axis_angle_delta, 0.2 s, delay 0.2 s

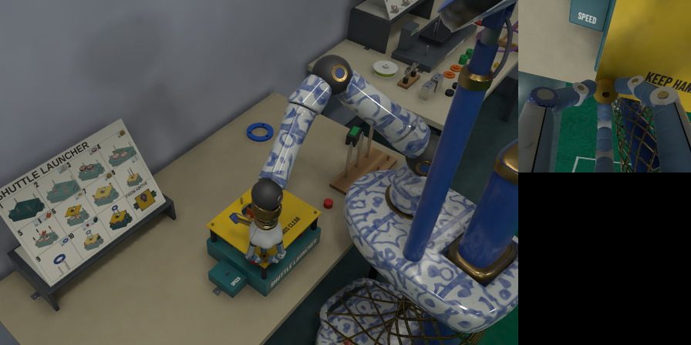R 205 423 913, 3 -1 -100, -6 -100 0, 22, tips 0 -19 146, 19 10 147, -15 9 146. Base. Camera -418 936 2022, 56 -44 -70, -62 -78 0

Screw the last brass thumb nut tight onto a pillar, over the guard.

position: 0.0 0.0 -0.9; gripper: 0.8; thumb: 0.1 1.0 -0.5; index: -1.5 -0.8 -0.7; middle: 0.9 -0.5 -0.4
base: 0.0 0.0 0.0
